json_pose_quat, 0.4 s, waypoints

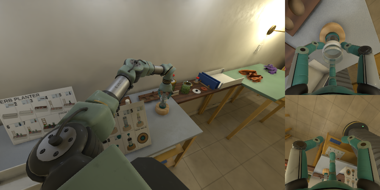R 545 -350 299, 0 0 -100, -88 48 0, 55, tips 0 -36 147, 31 18 147, -31 18 147. L 627 355 140, 0 -1 -100, 82 -57 1, 48, tips 0 32 146, 27 -16 146, -28 -16 146. Base. Head 44 40. Camera 86 60 673, 55 54 -64, 70 -71 0
{"right": {"position": [0.545, -0.350, 0.299], "rotation": [0.002, -0.510, 0.860, -0.002], "gripper": 0.055, "thumb": [0.000, -0.036, 0.147], "index": [0.031, 0.018, 0.147], "middle": [-0.031, 0.018, 0.147]}, "left": {"position": [0.627, 0.355, 0.140], "rotation": [0.005, 0.886, 0.463, -0.001], "gripper": 0.048, "thumb": [0.000, 0.032, 0.146], "index": [0.027, -0.016, 0.146], "middle": [-0.028, -0.016, 0.146]}, "base": [0.000, 0.000, 0.000], "head": [0.776, 0.697]}

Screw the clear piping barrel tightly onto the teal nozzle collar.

{"right": {"position": [0.547, -0.349, 0.299], "rotation": [0.000, -0.512, 0.859, -0.001], "index": [0.030, 0.018, 0.146]}, "left": {"position": [0.628, 0.353, 0.124], "rotation": [0.003, 0.992, 0.128, -0.001], "gripper": 0.034, "thumb": [0.000, 0.015, 0.140], "index": [0.005, -0.002, 0.135], "middle": [-0.005, -0.003, 0.135]}, "base": [0.000, 0.000, -0.001], "head": [0.763, 0.696]}
